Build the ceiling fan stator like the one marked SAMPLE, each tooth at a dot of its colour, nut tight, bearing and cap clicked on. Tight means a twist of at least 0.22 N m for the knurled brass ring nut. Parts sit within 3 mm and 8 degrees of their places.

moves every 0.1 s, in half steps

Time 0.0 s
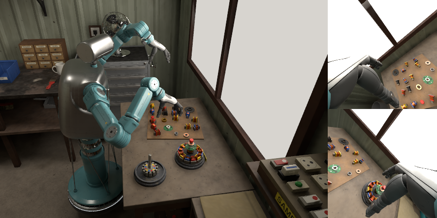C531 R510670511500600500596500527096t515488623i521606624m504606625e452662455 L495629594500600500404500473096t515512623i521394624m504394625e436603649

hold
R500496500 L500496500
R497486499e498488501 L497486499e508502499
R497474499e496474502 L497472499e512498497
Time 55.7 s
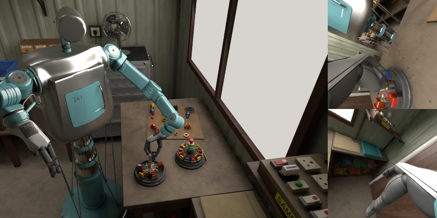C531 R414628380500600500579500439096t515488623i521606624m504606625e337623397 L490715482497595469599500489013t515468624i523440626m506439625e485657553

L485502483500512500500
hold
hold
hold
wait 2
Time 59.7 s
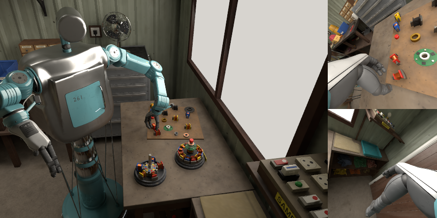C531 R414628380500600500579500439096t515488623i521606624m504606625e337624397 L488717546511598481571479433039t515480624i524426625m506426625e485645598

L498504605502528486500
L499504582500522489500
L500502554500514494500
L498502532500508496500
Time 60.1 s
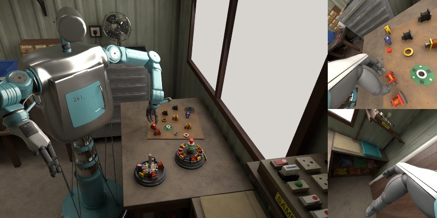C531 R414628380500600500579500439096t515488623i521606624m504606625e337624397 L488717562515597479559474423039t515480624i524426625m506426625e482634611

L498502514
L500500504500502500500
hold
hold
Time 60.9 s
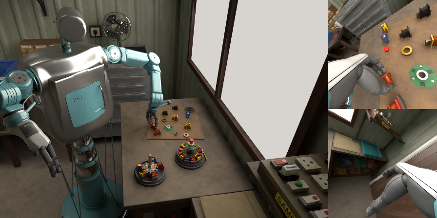C531 R414628380500600500579500439096t515488623i521606624m504606625e337624397 L488724563515597479558474422039t515480624i524426625m506426625e481636611

L500518500
hold
hold
L500502500t500497500i500502500m500502500
Lt500491500i500507500m500508500
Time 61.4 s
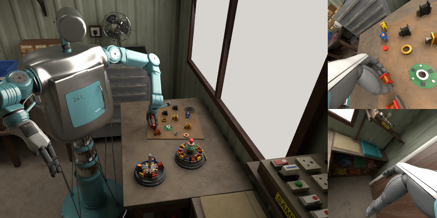C531 R414628380500600500579500439096t515488623i521606624m504606625e337624397 L488726563516597479558474422036t515479624i524427625m506427625e481638610

Lt500488500i500511500m500511500
Lt500496500i500505500m500504500
Lt501494498i500499499m500500498
Lt501487496i499501499m500502498
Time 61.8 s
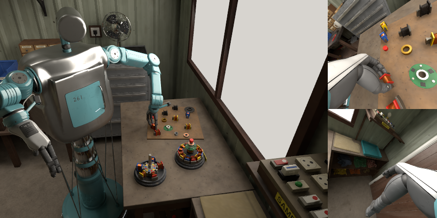C531 R414628380500600500579500439096t515488623i521606624m504606625e337624397 L488726563516597479558474422031t515476625i524430625m506430625e481638610

Lt502484496i499504499m500505498
Lt501486497i499506499
L499492497500498500500t501486496i499509498m500509497
L497480490500496500500
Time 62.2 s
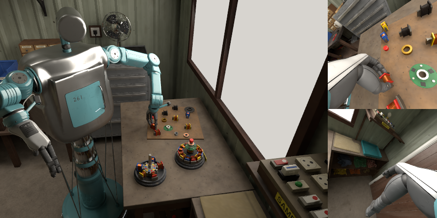C531 R414628380500600500579500439096t515488623i521606624m504606625e337624397 L488725562516597479558474423029t515474624i524430625m507430625e481637610

L496460468500488500500t501486496
L493444443502480501500t501485496m499508498
L488432413501468503500
L484430387499458502500
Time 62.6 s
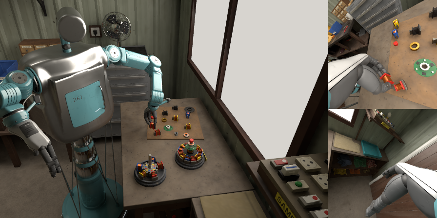C531 R414628380500600500579500439096t515488623i521606624m504606625e337624397 L486712548519597483572475435028t515474624i524431625m506431625e483640606

L480440371500452500500
L479456362500450500500
L480474360500448500500
L480488360500446500500
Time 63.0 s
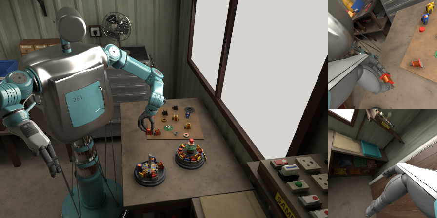C531 R414628380500600500579500439096t515488623i521606624m504606625e337624397 L482704519524597491590475466028t515474624i524431625m506431625e487651584

L480496360499446502500
L480500360499448502500
L480500360500448500500
L480500360498448499500
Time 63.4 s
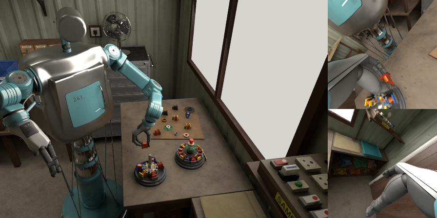C531 R414628380500600500579500439096t515488623i521606624m504606625e337624397 L477704489524597502597476503028t515474624i524431625m506431625e485658558

L481502367498450499500
L484508377498454499500
L488530402498464499500
L492550430498472499500
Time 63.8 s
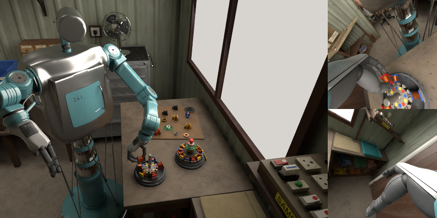C531 R414628380500600500579500439096t515488623i521606624m504606625e337624397 L474708466522597509592476531028t515474624i524431625m506431625e479658537

L497552460498484499500
L501544483496494498500
L502526496
hold
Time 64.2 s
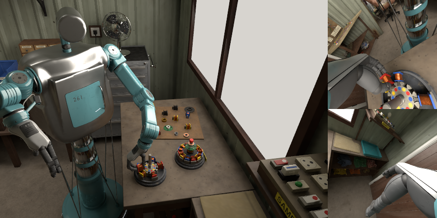C531 R414628380500600500579500439096t515488623i521606624m504606625e337624397 L473715462522597509590476536028t515474624i524431625m506431625e475659532

hold
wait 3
L501502503
hold
L502500501
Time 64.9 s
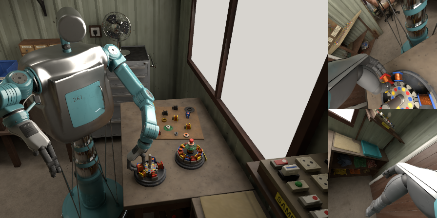C531 R414628380500600500579500439096t515488623i521606624m504606625e337624397 L473715462522597508590476536028t515474624i524431625m506431625e475659533

hold
hold
L502500501500500504500
L504502502502502512500t500485497m500507498
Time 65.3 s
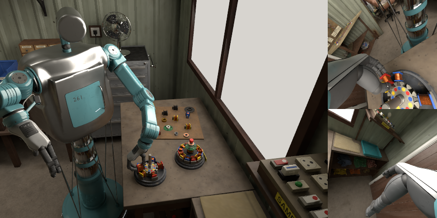C531 R414628380500600500579500439096t515488623i521606624m504606625e337624397 L473715462521597508590478536028t515474624i524431625m506431625e475659533

L504504500503504514500
L501508498
L498510499
L499514502
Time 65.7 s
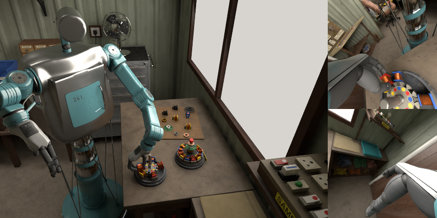C531 R414628380500600500579500439096t515488623i521606624m504606625e337624397 L474716462515598509592483534028t515474624i524431625m506431625e475658531

L500500500
hold
L500500500
hold
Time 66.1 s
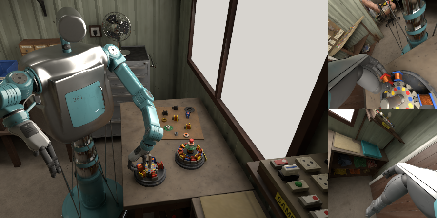C531 R414628380500600500579500439096t515488623i521606624m504606625e337624397 L474716462515598509592483534028t515474624i524431625m506431625e475658531

hold
Lt501485496i499507499m500509497
Lt502486496
L501498503
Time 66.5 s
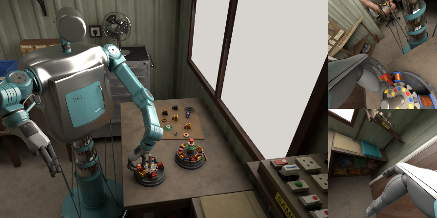C531 R414628380500600500579500439096t515488623i521606624m504606625e337624397 L473716462515598509592483534024t515471624i523434625m506431625e475658531

L502494501
L502492501
L502492501
hold
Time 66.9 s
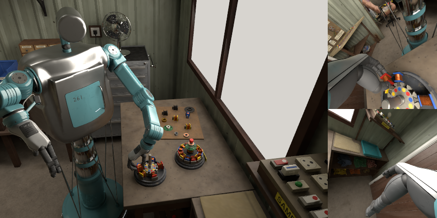C531 R414628380500600500579500439096t515488623i521606624m504606625e337624397 L473714462514599509592483534024t515471624i523434625m506431625e475658531

hold
hold
L504500500497500507500
L510500502493500521500
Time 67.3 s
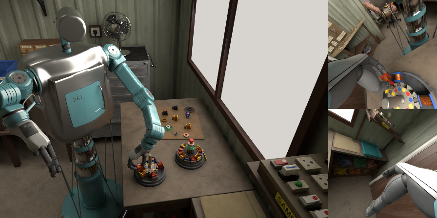C531 R414628380500600500579500439096t515488623i521606624m504606625e337624397 L474714462510599508593488535024t515471624i523434625m506431625e475658531

L509504504493500523500
L506508502
L500512500
L500512500
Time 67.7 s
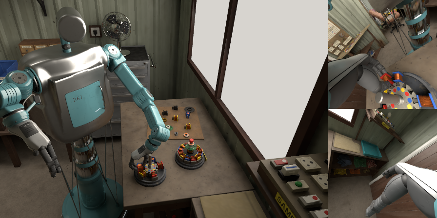C531 R413628380500600500579500439096t515488623i521606624m504606625e337624397 L474716462502600505594496535024t515471624i523434625m506431625e475658531

L502514501
L502512501
L502512501
L502512501
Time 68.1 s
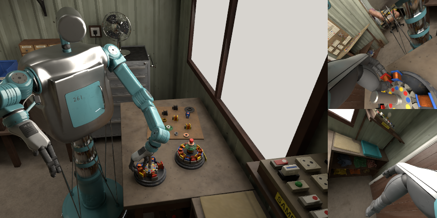C531 R413628380500600500579500439096t515488623i521606624m504606625e337624397 L474719463502600505594496535024t515471624i523434625m506431625e474658530

L502512501
L502512501
L502508501
hold
